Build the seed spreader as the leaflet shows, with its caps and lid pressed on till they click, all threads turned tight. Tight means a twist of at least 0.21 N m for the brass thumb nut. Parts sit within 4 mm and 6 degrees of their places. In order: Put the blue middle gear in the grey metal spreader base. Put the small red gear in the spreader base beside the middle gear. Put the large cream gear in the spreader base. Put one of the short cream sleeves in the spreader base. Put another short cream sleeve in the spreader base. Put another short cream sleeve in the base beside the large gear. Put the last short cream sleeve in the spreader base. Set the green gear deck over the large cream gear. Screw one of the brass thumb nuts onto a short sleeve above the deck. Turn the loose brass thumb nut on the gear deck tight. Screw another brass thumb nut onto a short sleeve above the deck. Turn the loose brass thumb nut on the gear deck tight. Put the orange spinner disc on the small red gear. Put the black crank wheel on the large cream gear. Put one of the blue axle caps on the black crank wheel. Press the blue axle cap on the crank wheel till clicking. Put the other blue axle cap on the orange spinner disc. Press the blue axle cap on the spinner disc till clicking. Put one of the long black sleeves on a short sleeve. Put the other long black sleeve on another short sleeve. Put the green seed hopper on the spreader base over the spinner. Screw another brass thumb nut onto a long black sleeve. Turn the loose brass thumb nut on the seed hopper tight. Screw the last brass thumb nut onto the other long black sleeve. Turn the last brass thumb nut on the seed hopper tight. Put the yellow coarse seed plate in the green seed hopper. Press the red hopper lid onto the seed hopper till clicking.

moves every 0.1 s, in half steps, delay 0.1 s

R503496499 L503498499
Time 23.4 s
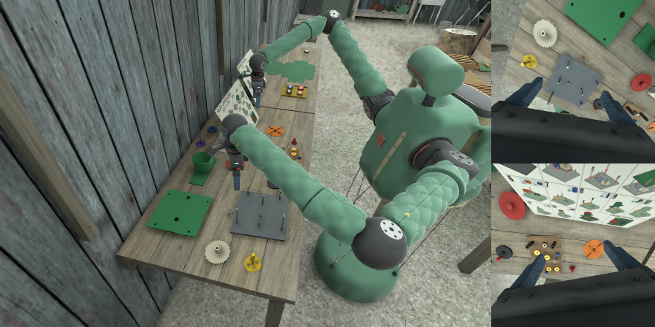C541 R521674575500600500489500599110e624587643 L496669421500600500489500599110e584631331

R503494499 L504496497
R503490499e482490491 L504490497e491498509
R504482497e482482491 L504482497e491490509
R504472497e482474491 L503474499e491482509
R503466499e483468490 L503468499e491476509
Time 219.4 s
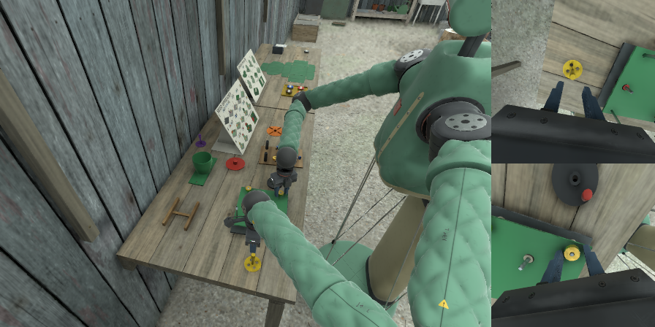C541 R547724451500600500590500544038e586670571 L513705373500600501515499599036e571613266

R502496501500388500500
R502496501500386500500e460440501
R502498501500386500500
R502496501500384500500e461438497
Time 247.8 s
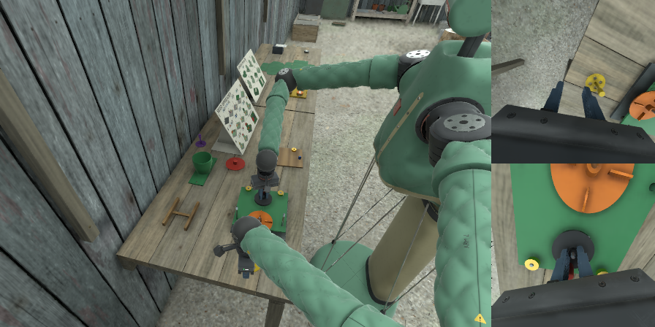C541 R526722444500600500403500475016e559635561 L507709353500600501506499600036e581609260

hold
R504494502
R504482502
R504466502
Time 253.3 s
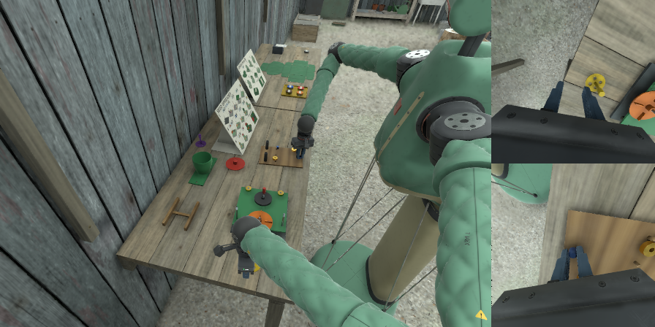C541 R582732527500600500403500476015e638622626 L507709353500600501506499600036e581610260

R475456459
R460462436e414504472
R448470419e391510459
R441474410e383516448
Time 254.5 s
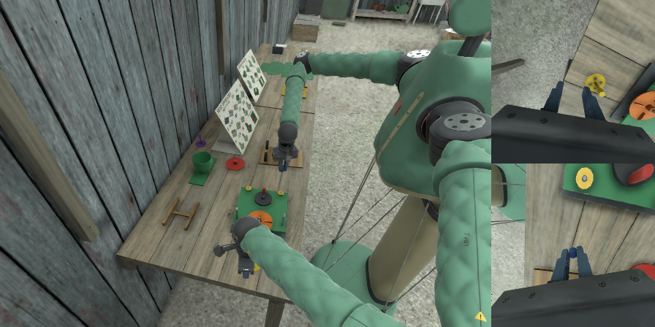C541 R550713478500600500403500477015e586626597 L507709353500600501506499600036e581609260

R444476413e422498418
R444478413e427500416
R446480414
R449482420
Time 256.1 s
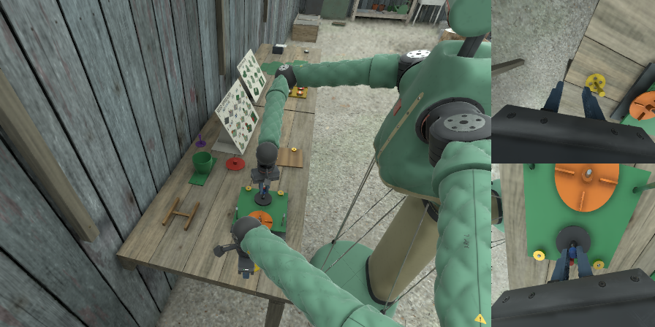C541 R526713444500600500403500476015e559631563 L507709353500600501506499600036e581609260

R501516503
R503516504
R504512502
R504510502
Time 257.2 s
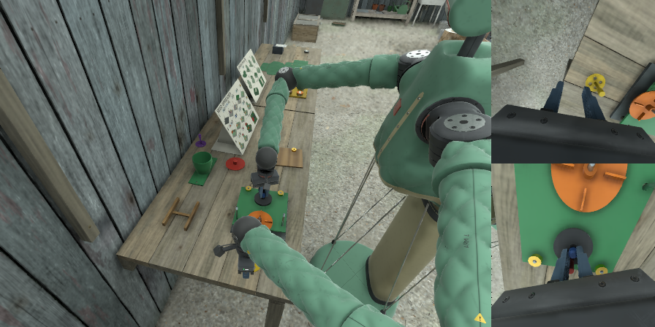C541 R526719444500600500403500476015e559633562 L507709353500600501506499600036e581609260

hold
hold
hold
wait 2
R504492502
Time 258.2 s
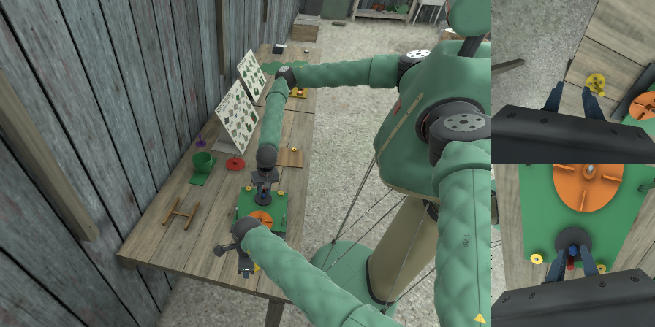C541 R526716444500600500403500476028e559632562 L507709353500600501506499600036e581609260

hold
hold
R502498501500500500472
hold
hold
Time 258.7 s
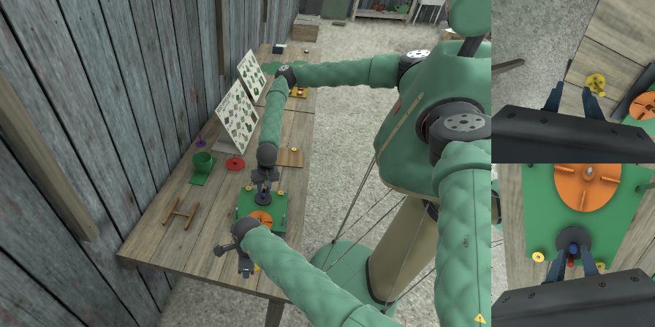C541 R526714444500600500403500477028e559631563 L507709353500600501506499600036e581609260

hold
hold
hold
R502498501
R502506501
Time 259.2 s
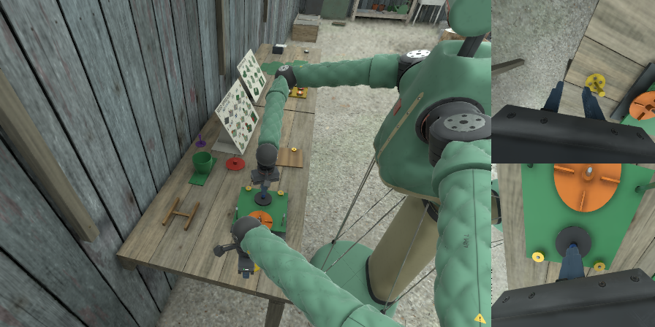C541 R526714444500600500403500477000e559631563 L507709353500600501506499600036e581609260

R504514502
R504518502
R503522504
R501528503
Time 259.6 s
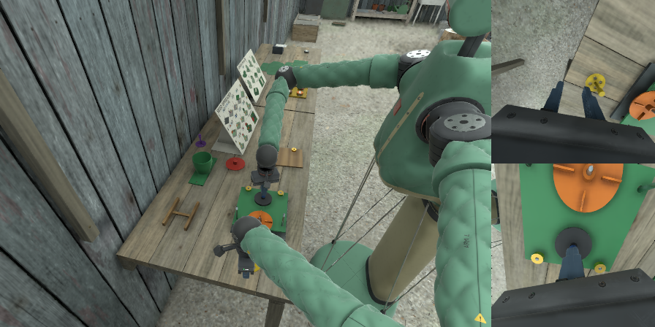C541 R526716443500600500403500476000e559632562 L507709353500600501506499600036e581609260

R501534503500500500500
hold
R503536504
hold
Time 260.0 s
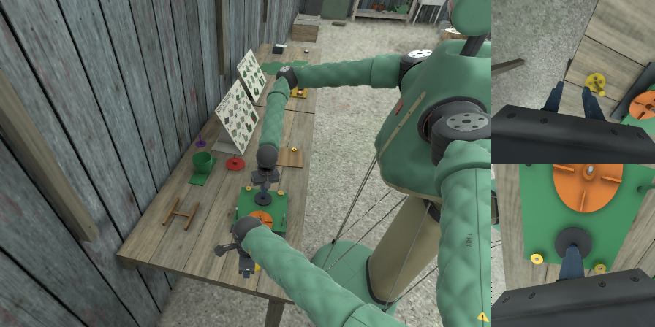C541 R526716443500600500403500476000e559633562 L507709353500600501506499600036e580610260

hold
R503514504
R503494504e495494496
R503480504
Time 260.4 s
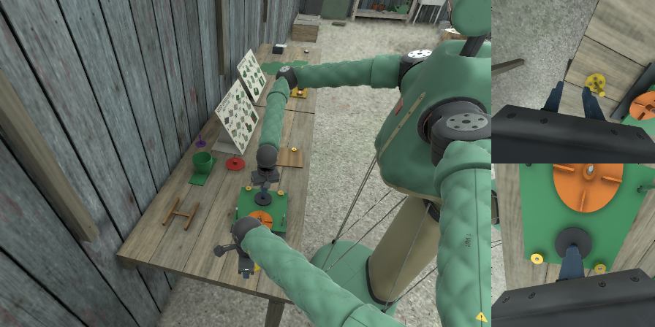C541 R526716443500600500403500476000e559633562 L507710353500600501506499600036e580610260

R503468508499500502528
R512462526499506502500
R521464550500512500500
R524480576500518500500
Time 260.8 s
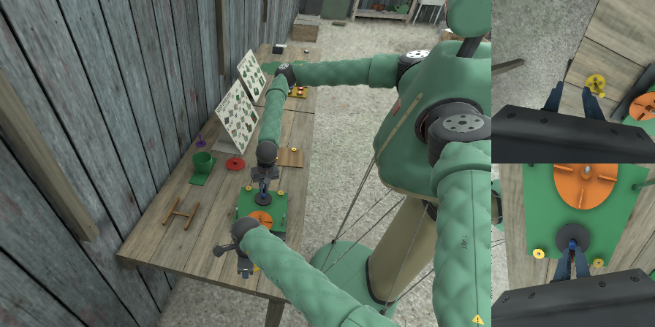C541 R527711446500600500402500478021e560629565 L507709353500600501506499600036e581610260

R527496597500524500500
R529506607500526500500e560494582
R529506607500526500500
R527504606500526500500
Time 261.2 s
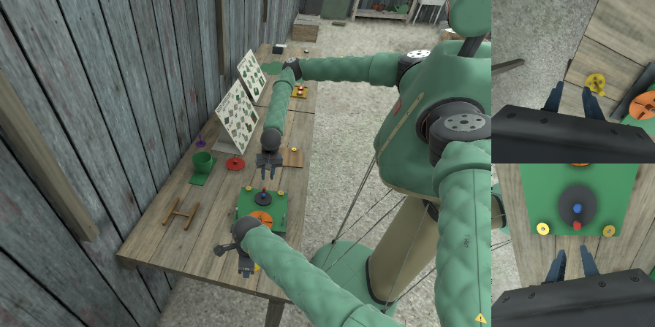C541 R532709464500600500400500494028e571627582 L507709353500600501506499600036e581610260

R530504605500526500500
R530506608500526500500
R530510608500526500500e579492567
R530510605501526498500e577488561
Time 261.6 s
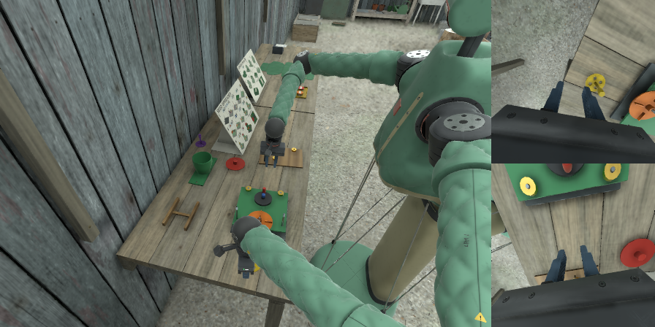C541 R537711487500600500401500513028e588626599 L507709353500600501506499600036e581609260

R527512606501526498500e581490559
R529516607500526500500e585494554
R529516607500526500500e585492550
R530516605500526500500e583490544
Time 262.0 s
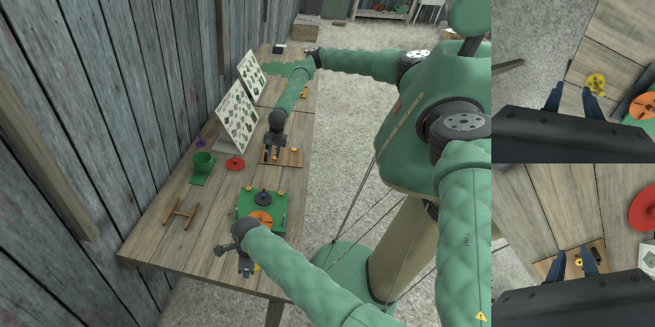C541 R543714509500600500405500532028e607624613 L507709353500600501506499600036e581610260

R530518605502524501500
R530518605502524501500
R529518602500526500500
R523514591500522500500
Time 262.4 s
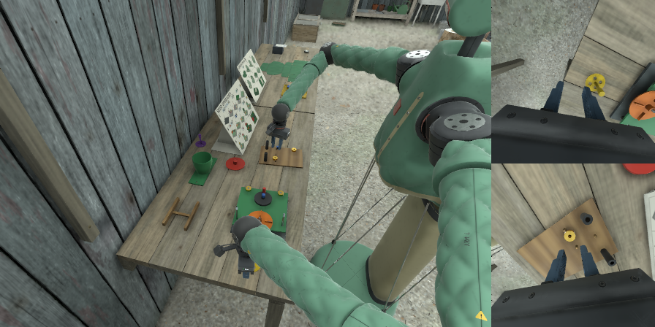C541 R549718532500600500413500549028e627621623 L507709353500600501506499600036e581610260

R521514581500520500500e552490516
R516520559500514500500e531496508
R511526536500508500500e512500503
R507524519500504500500e499510497
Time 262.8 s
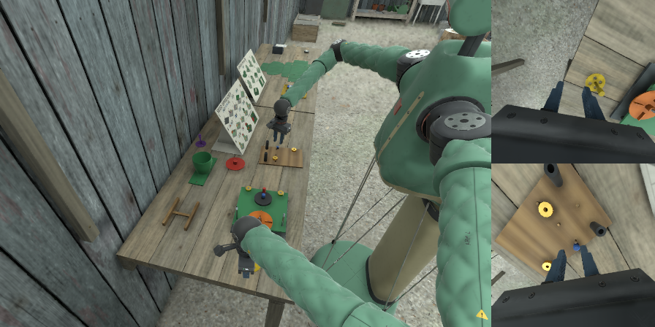C541 R553722548500600500421500561028e640619627 L507709353500600501506499600036e581609260

R502516505e491510496
R502508501
hold
hold
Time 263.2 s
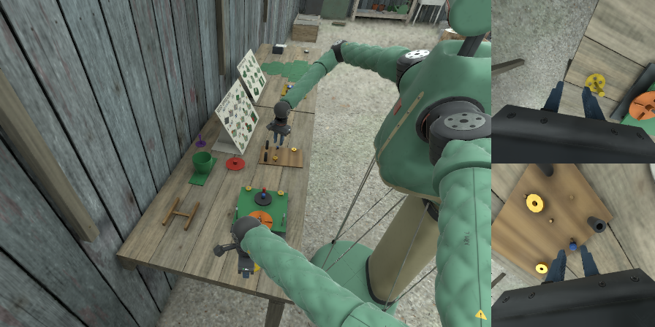C541 R554726551500600500422500563028e641620627 L507709353500600501506499600036e581610260

hold
R503508499
R503520499
R502526501
R502528501
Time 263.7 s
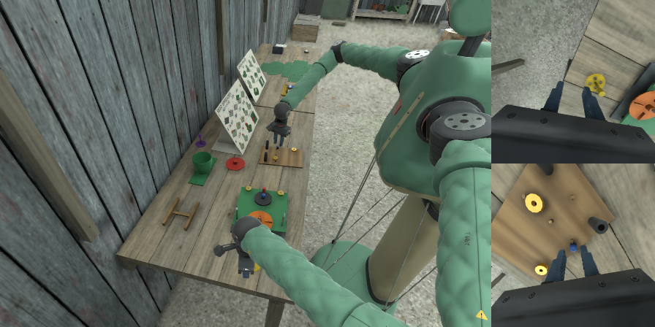C541 R554728550500600500422500562028e641621627 L507709353500600501506499600036e581610260

R504524502
R504516502
R502508501
hold
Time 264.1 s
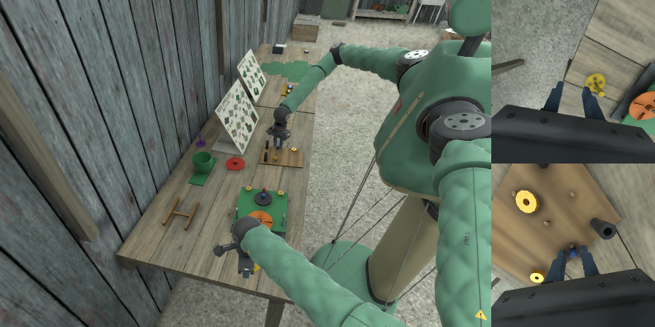C541 R554733551500600500422500562028e640623626 L507709353500600501506499600036e581610260

hold
R502498501500500500472
hold
hold
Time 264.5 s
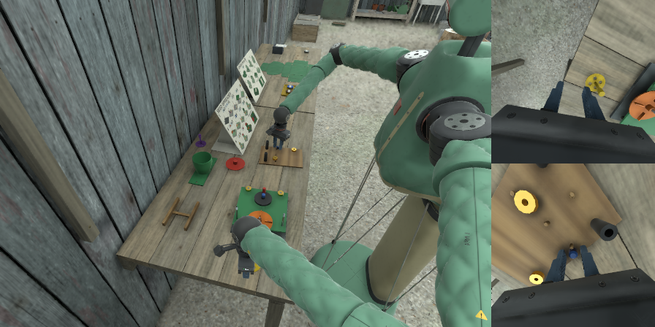C541 R554734551500600500422500562027e640624626 L507709353500600501506499600036e581610260

hold
R503494499
R503480499
R502466496
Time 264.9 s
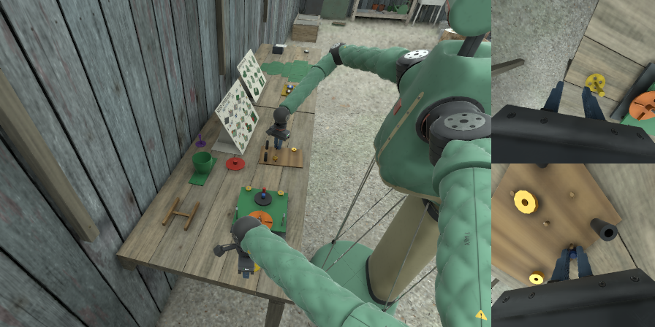C541 R554733550500600500422500562015e640624626 L507709353500600501506499600036e581610260

R497452479
R490448455
R484454426e436502481
R478466403e415512470
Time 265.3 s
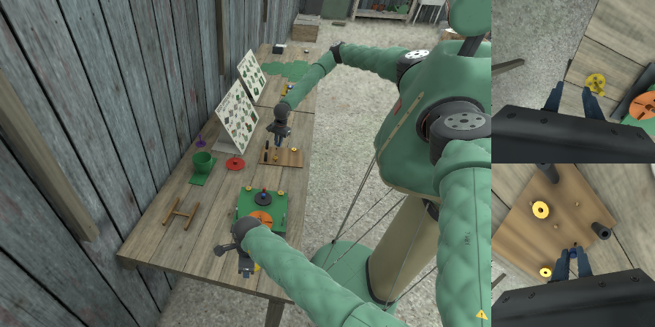C541 R553725546500600500422500562015e638622626 L507709353500600501506499600036e581610260

R476472393e405520461
R476474389e404524456
R477474391e403518453
R478474394
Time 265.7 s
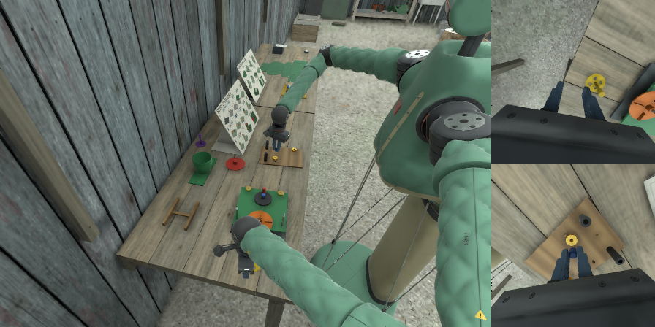C541 R547719524500600500422500562015e621625619 L507709353500600501506499600036e581610260

R478472392
R478474394
R475474390e402516431
R475476390e403514425
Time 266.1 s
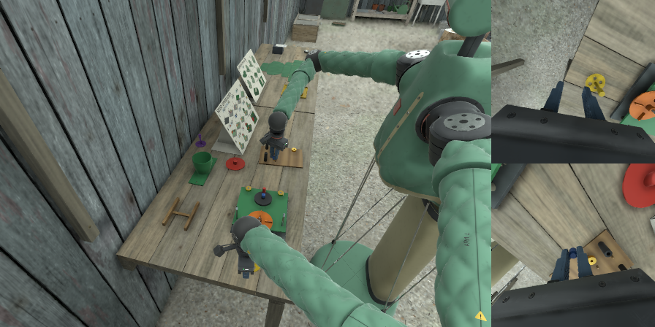C541 R542713501500600500422500562015e602628608 L507709353500600501506499600036e581610260

R476480393e409516421
R478484392e414518416
R478486392
R476488393
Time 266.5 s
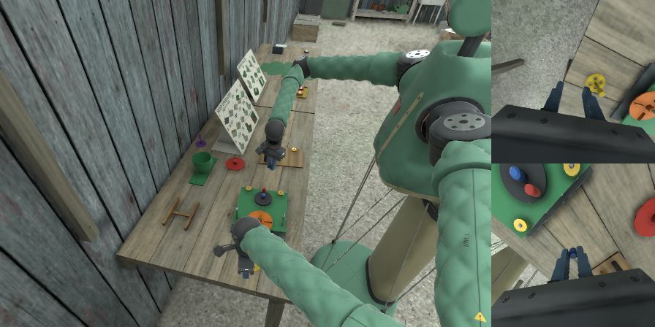C541 R536710477500600500422500562015e582631592 L507709353500600501506499600036e581609260

R476490393
R475492390e429516399
R476494389e431514394
R476494389e438516393
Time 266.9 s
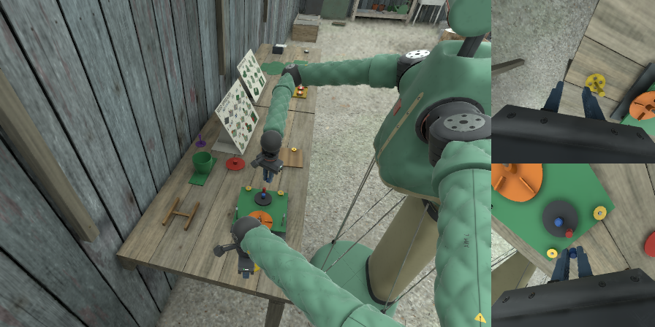C541 R531708454500600500422500562015e567635573 L507709353500600501506499600036e581609260

R477494391e445514396
R477492391
R480492402
R482494412
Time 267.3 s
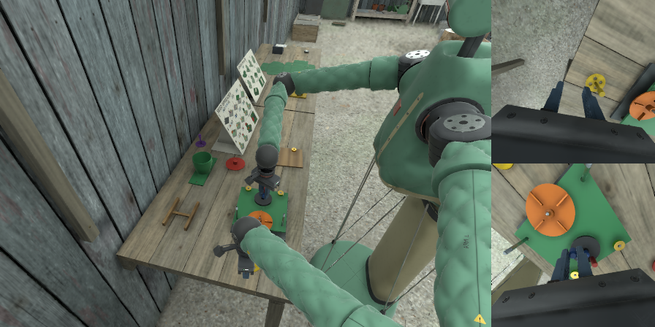C541 R525707430500600500422500562015e555637552 L507709353500600501506499600036e581610260

R486500431
R489506448
R495512473
R500514491
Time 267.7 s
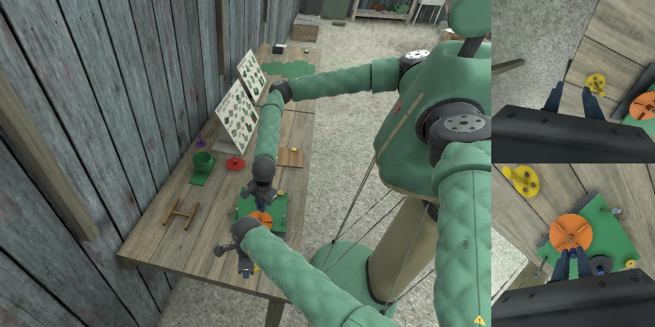C541 R521708414500600500422500562015e550639537 L507709353500600501506499600036e581610260

hold
R504500502
hold
R502498501
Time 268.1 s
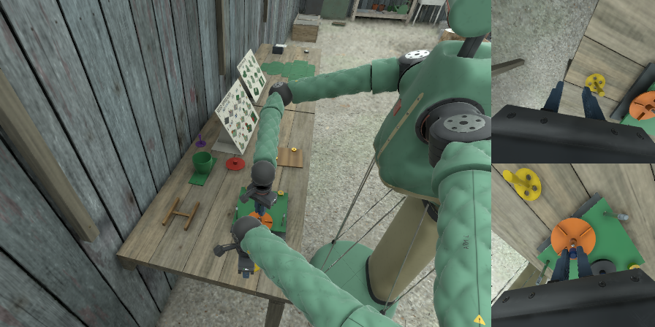C541 R521710413500600500422500562015e550641535 L507709353500600501506499600036e581610260

R502500501
R502508501e497502488
R501518503
R501522503
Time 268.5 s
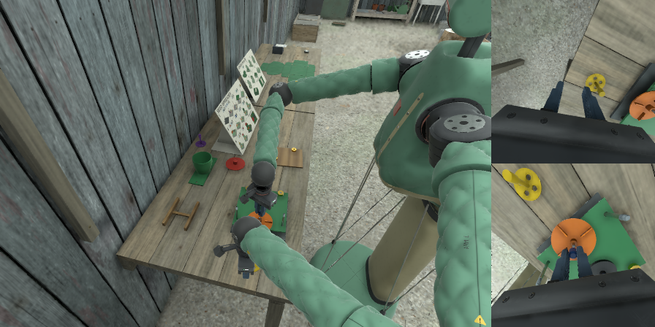C541 R521711413500600500422500562015e550641535 L507709353500600501506499600036e581610260

R503522504
R504518502
R504514502
R502512501
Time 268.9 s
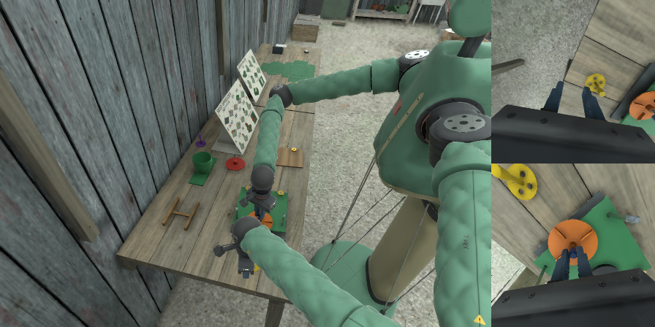C541 R521716413500600500422500562015e551643535 L507709353500600501506499600036e581610260

R502510501
hold
hold
R502498501500500500513
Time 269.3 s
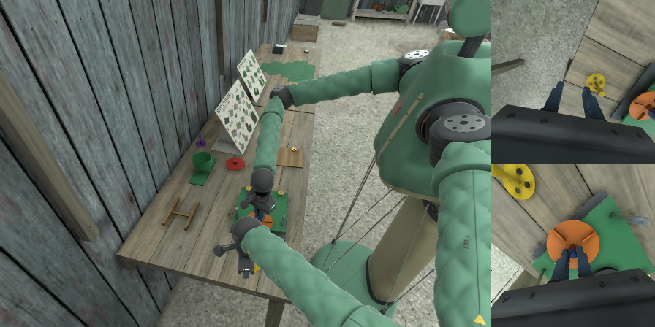C541 R521719413500600500422500562015e551644534 L507709353500600501506499600036e581610260

hold
hold
hold
R504496502
R504488502
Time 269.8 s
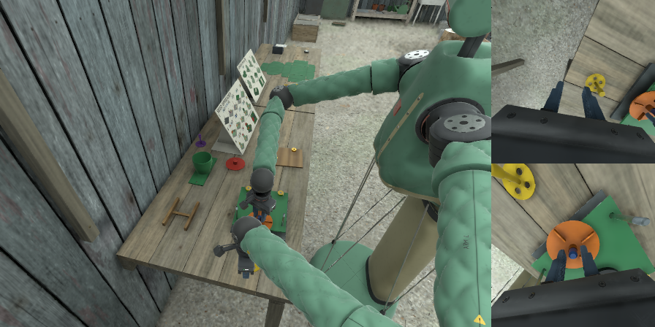C541 R521719413500600500422500562028e551644534 L507709353500600501506499600036e581610260

R504478502
R504474502
R504480502
R502488501
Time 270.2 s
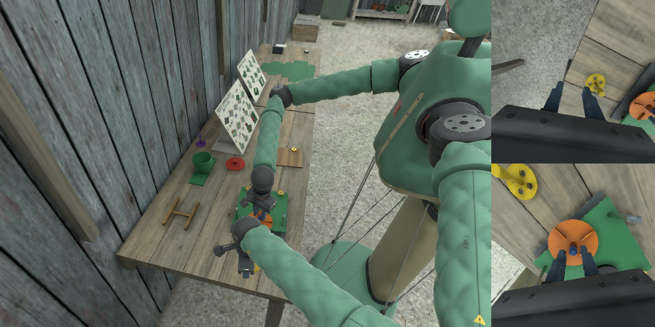C541 R521716413500600500422500562028e551643535 L507709353500600501506499600036e581610260

hold
hold
R504496502500500500472
hold
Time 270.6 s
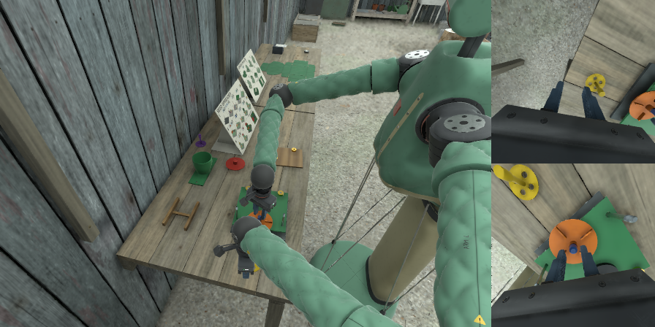C541 R521714413500600500422500562028e551643535 L507709353500600501506499600036e581610260

hold
hold
R502500501
R502506501
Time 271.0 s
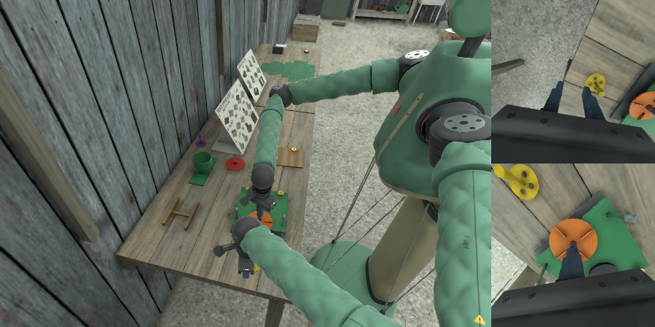C541 R521714413500600500422500562000e551642535 L507709353500600501506499600036e581610260

R502514501
R502518501
R503522504
R503530504
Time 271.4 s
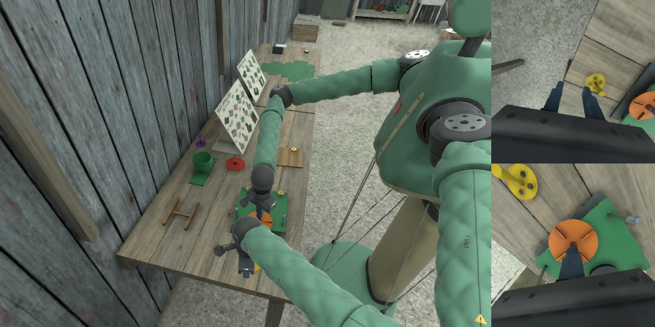C541 R521716413500600500422500562000e551643535 L507709353500600501506499600036e581609260

R503536504e502514487
hold
hold
hold
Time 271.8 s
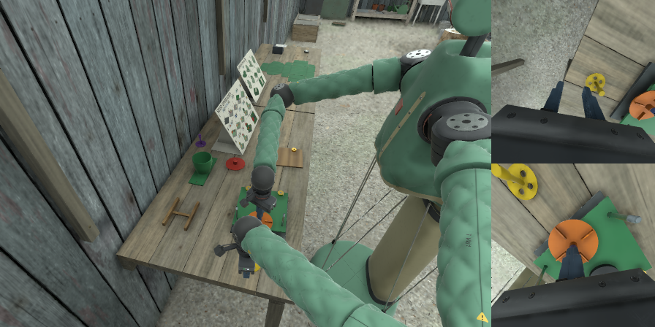C541 R521716413500600500422500562000e551643534 L507709353500600501506499600036e580610260

hold
R503514504
R503494504
R503478504
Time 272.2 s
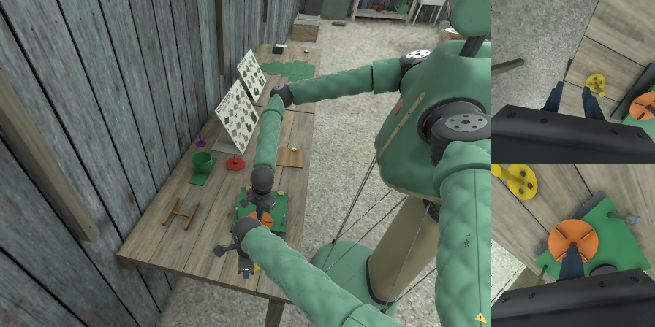C541 R521716413501600500422500562000e551643534 L507710353500600501506499600036e580610260

R503464508499500502530
R509456528
R513456553
R516474578
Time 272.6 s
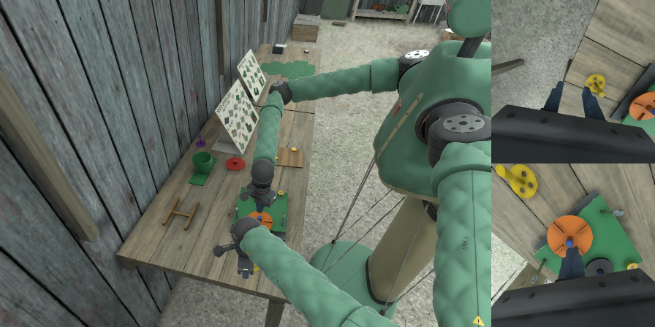C541 R521709417500600500422500562010e551640538 L507709353500600501506499600036e581610260

R515492598e527488577
R514502609e535488585
R514504609e541490586
R514504609e545492586
